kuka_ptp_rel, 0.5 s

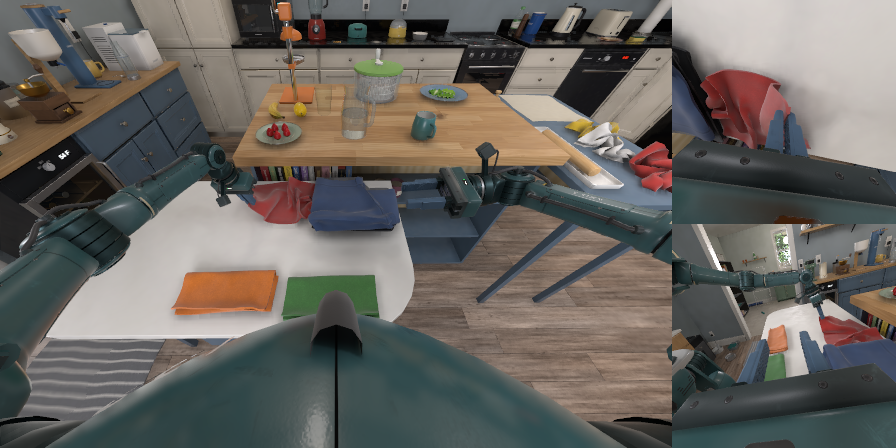R joints 68 60 -86 88 -9 60 -105, 471 -157 1081, 0 99 -10, 100 0 1, 44. L joints 63 31 -63 50 70 -68 7, 646 280 900, 26 -16 -95, 14 98 -12, 4. Torso joints 476. Base. Head 0 49. Camera 107 0 1401, 66 0 -75, 0 -100 0

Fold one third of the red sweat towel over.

R: PTP_REL {A1 0.01, A2 0.01, A3 0.00, A4 0.05, A5 -0.01, A6 -0.03, A7 0.02}
L: PTP_REL {A1 1.66, A2 9.09, A3 3.14, A4 16.64, A5 3.73, A6 -6.98, A7 -7.48}
L: GRIP(0.0)
